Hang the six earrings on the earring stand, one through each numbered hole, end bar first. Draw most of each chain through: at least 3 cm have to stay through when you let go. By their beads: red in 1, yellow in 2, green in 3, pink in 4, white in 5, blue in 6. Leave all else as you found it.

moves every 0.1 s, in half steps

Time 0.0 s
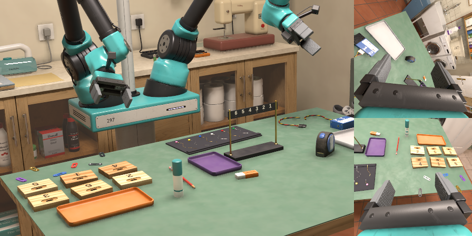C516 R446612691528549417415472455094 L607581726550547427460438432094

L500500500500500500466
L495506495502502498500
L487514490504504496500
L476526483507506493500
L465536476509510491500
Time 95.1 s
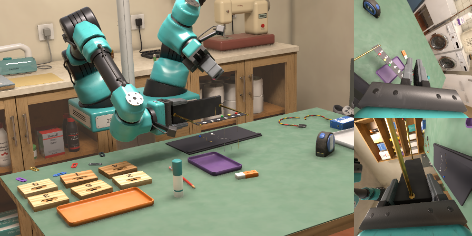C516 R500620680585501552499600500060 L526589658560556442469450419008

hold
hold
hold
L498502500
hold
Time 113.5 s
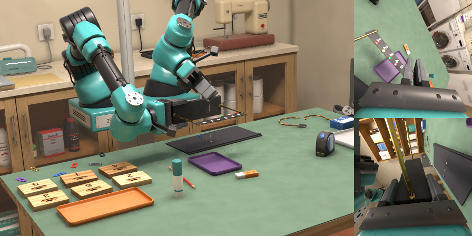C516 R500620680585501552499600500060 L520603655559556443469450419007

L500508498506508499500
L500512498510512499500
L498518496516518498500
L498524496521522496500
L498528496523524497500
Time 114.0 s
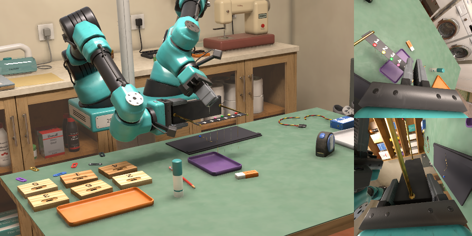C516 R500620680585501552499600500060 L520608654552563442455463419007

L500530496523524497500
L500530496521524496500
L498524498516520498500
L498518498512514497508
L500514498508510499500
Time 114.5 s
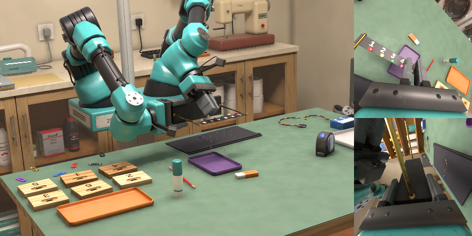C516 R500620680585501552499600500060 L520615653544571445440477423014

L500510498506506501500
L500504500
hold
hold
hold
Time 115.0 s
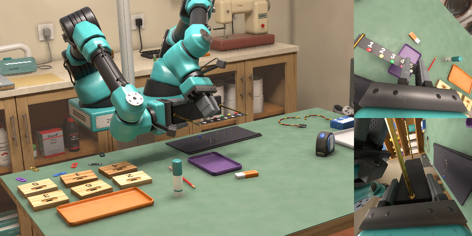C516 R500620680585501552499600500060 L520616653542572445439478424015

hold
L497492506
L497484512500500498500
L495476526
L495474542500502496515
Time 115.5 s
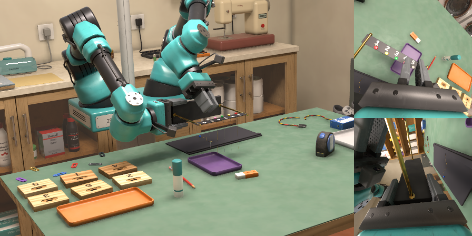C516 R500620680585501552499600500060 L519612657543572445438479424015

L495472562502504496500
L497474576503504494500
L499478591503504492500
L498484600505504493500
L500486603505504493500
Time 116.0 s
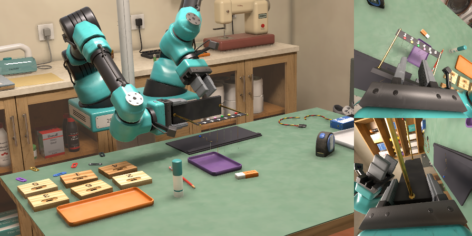C516 R500620680585501552499600500060 L518606681545570445434485427030

L500488603505504491500
L499496597505504493500
L497504592505504493500
L497522576505504493500
L495542562505504493500
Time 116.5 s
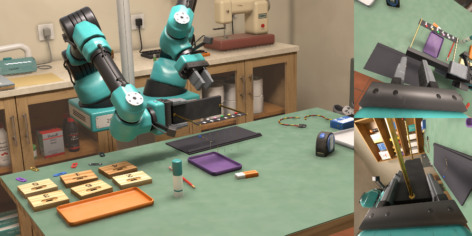C516 R500620680585501552499600500060 L518608705548569445430492429030

L493564545505504493500
L491578529503502494500
L490594519503502494500
L488598513503502494500
L489590511502502496500
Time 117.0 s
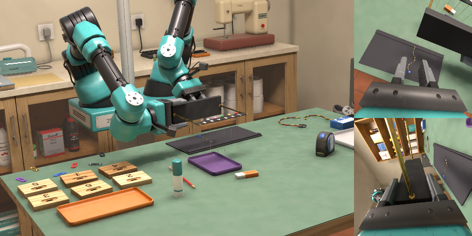C516 R500620680585501552499600500060 L515632712550567446428498431030

L491576509500502496500
L493552507500502496500
L495536505
L498518502
hold
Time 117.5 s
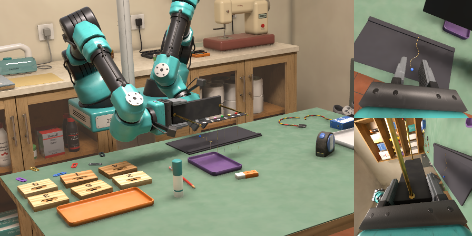C516 R500620680585501552499600500060 L514643713551566445427500432030

L500500500
hold
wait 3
L500508496500500500488
L501518494
L501522494
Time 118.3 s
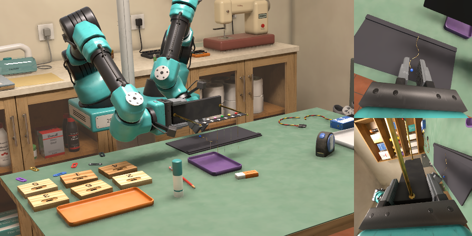C516 R500620680585501552499600500060 L514645712551567445427500432018

L498518496
L498516498
L500512500
L502506500
L500504500
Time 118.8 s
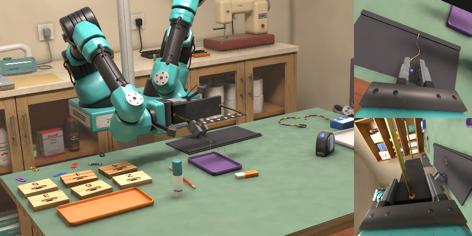C516 R500620680585501552499600500060 L514648712551566445427500432018

hold
L500502500500500500489
hold
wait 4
L500500500
L500494500
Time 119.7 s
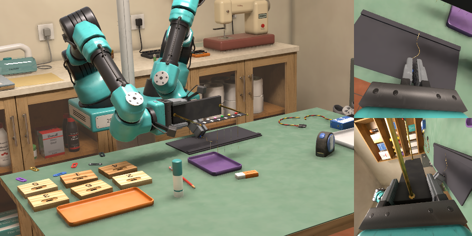C516 R500620680585501552499600500060 L514648712551566445427500432008

L500484498500500502500
L500474498498498502500
L500458496496496504500
L499444494494494503500
L501428492491490505500
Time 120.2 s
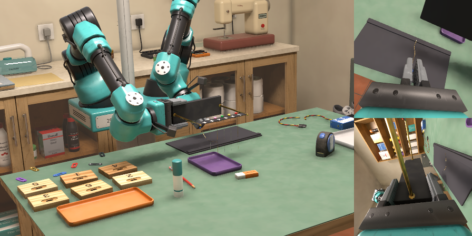C516 R500620680585501552499600500060 L514639711551566445429496430008

L501416490489488507500
L503406488487488509500
L502400486487486509500
L502398486487486509500
L502396486485484508500
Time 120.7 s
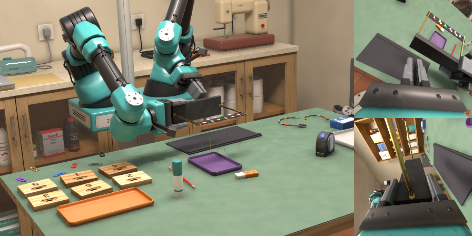C516 R500620680585501552499600500060 L514613707553563443439482423008

L502402484485484508500
L501404478485486510500
L502410470485486508500
L500418462485486508500
L500432448487488509500
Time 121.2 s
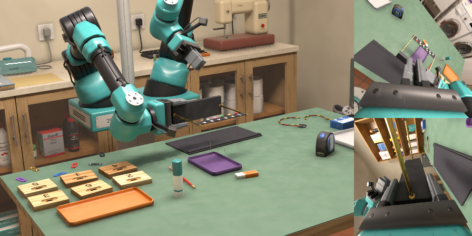C516 R500620680585501552499600500060 L515588700556560442452466419008

L501444438489488507500
L500460428489490505500
L498470417489492505500
L498488413491492505500
L498500411491492505500
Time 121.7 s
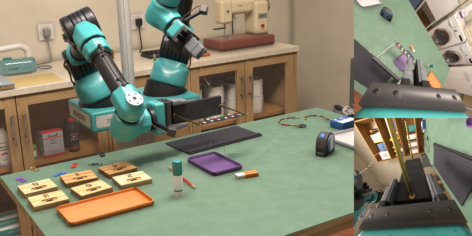C516 R500620680585501552499600500060 L514577679558558443463456418008

L498514415492494503500
L497522419494496501500
L498528427494496501500
L500532436
L500532450496498502500
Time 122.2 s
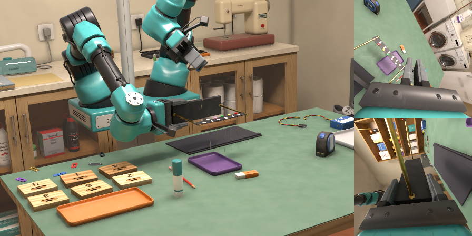C516 R500620680585501552499600500060 L514583658560556443468451419008

L500528464
L499520476
L500514484
L499508492
L500504496
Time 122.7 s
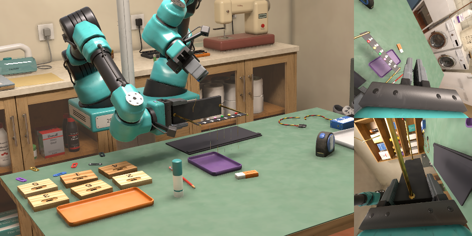C516 R500620680585501552499600500060 L514588652560556442469450419008

L500502498
L500502500
hold
hold
hold
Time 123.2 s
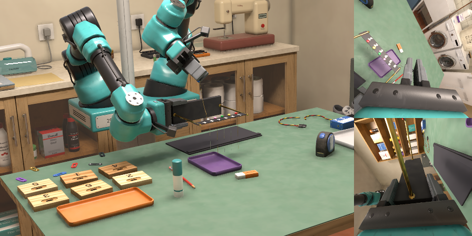C516 R500620680585501552499600500060 L514588652560556442469450419008

hold
hold
hold
hold
hold
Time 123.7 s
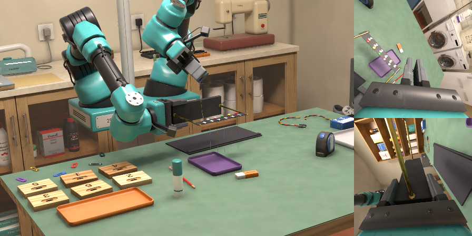C516 R500620680585501552499600500060 L514588652560556442469450419008

hold
hold
hold
hold
hold
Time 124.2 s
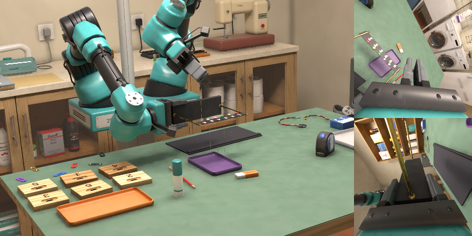C516 R500620680585501552499600500060 L514588652560556442469450419008

hold
hold
hold
hold
hold
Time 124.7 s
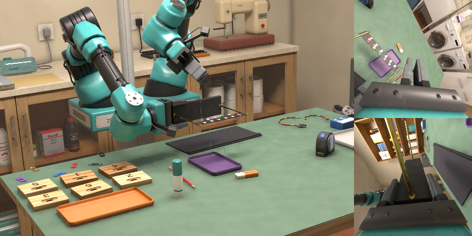C516 R500620680585501552499600500060 L514588652560556442469450419008

hold
hold
hold
hold
hold
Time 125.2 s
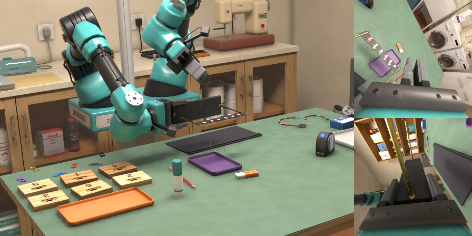C516 R500620680585501552499600500060 L514588652560556442469450419008

hold
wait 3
L504500500
L508500501
L506502501
hold
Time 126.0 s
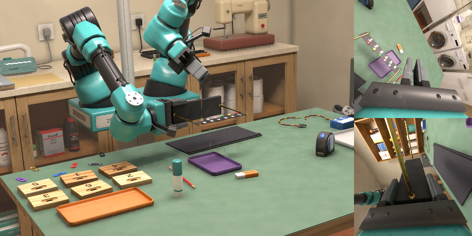C516 R500620680585501552499600500060 L515589652560556442469450419008

hold
L500502500
hold
hold
L498500500
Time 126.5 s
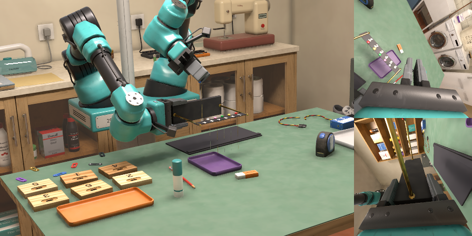C516 R500620680585501552499600500060 L515589652560556442469450419008

hold
hold
hold
hold
L502500500
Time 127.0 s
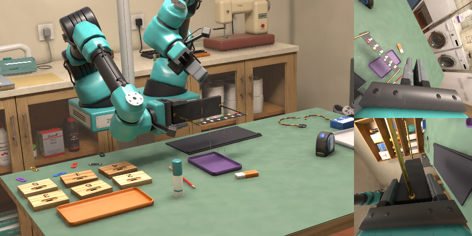C516 R500620680585501552499600500060 L515589652560556442469450419008

hold
L502502500
hold
L500502500
L500502500
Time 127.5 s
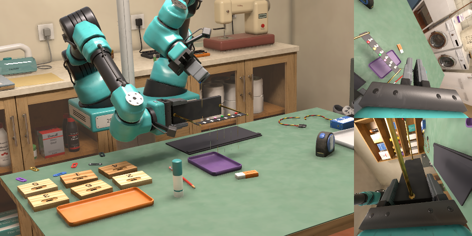C516 R500620680585501552499600500060 L515589652560556442469450419008

L500506500
L500510500
L500514500
L500518500
L500524500
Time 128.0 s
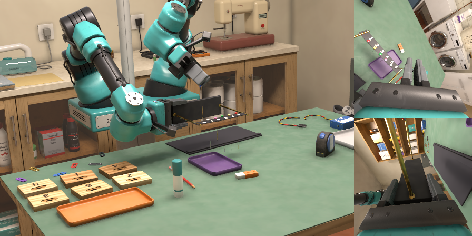C516 R500620680585501552499600500060 L515593652560556442469450419008

L498530500
L498534500
L500536500
L502532500
L500526500
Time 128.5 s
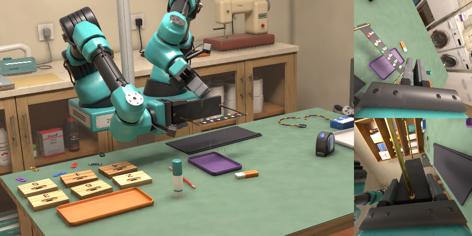C516 R500620680585501552499600500060 L515601652560556442469450419008

hold
L500504502
hold
hold
hold
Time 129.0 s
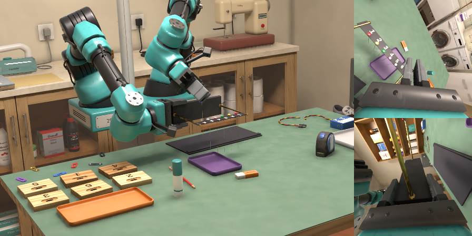C516 R500620680585501552499600500060 L515603652560556442469450419008

L498502498502502500500
L498506498506508501500
L500512498510514499500
L500514498514518500500
L500520496518522500500
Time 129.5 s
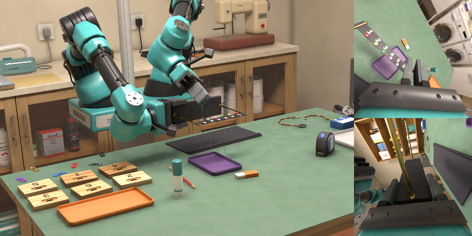C516 R500620680585501552499600500060 L515606651554560441461456419008

L500522496520524498500
L500524496520526498500
L498522496520528498500
L500524496520526500500
L498524496520524500500
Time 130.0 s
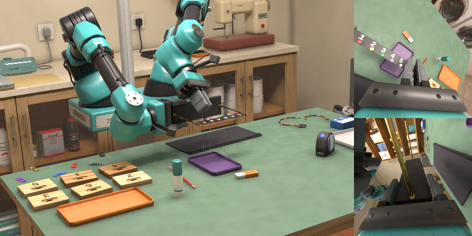C516 R500620680585501552499600500060 L515612650541571443441472424008

L498520496516520500500
L500516498510514499507
L502512500506510499500
L498508500504506500500
hold
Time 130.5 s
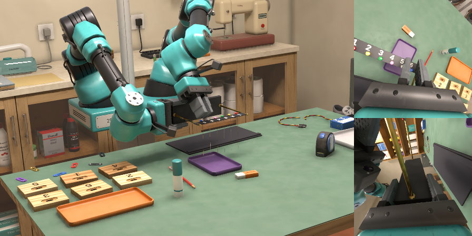C516 R500620680585501552499600500060 L514616650534576445432480430015

L500502500502500500500
L500500500
hold
hold
L499492506
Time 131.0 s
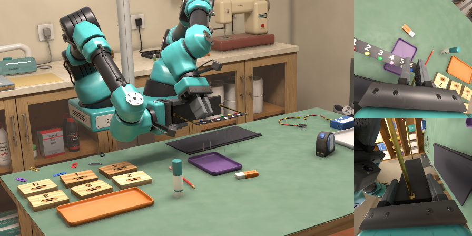C516 R500620680585501552499600500060 L514616650534577446432480429015

L501484512
R500498500496500496500 L503476527498502498500
R502498500491500493500 L507476543499506494540
R504498500485500488500 L515474562499508492540
R506498501480500486500 L523476577499508490540
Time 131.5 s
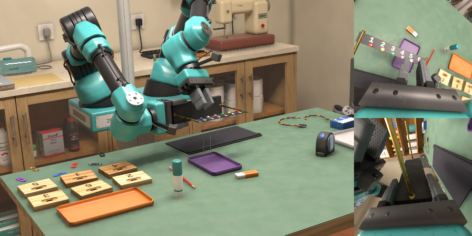C516 R501620680585501552503600493060 L516610659535575444429482432024

R506498499474502483500 L530480588497510490536
R506498499470502480500 L533486598497512488500
R506498501468500478500 L536490601498512486500
R508498501468500478500 L536490601498512486500
R508498499468502480500 L533490597500512486500
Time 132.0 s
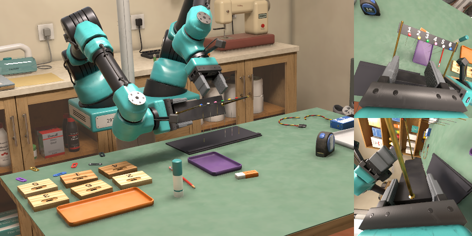C516 R502620680586501552519592465060 L525606685537568437420489441060

R508498499468502480500 L530490590498512486500
R506498501470500478500 L524492573498512486500
R506498501470500478500 L519492559500510486500
R506498499468502480500 L511492540499508490500
R508498499468502480500 L505494523499506492500
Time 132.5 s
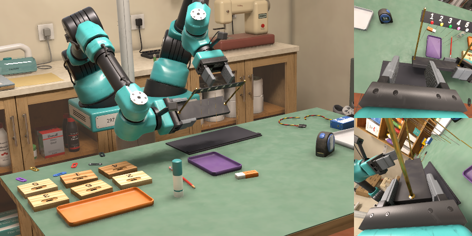C516 R504620679586502550534572440060 L531604704538562432413498450060

R508498501468500478500 L503498510
R508498501468500478500
R508498501470502480500 L500500500500500500500
R506498499470502480500
R506498499468500480500
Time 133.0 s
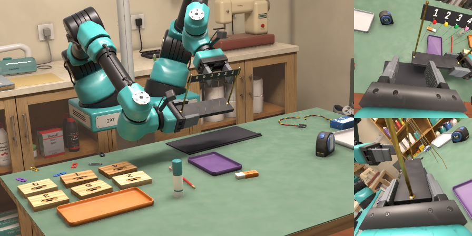C516 R506620679587501549544543421060 L531603705538562431412500452060

R508498501468500480500
R508498501468502478500
R506498501470502478500
R506498499474500483500
R506498501480500486500
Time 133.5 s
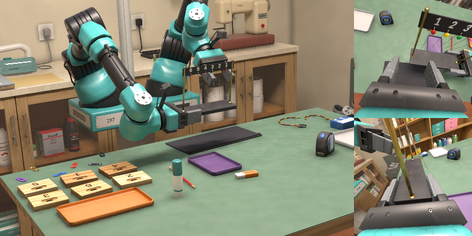C516 R508620679587501548548510413060 L531603705538562431413500452060

R504498500485500488500
R502498500491500491500
R500498500495500495500
hold
hold
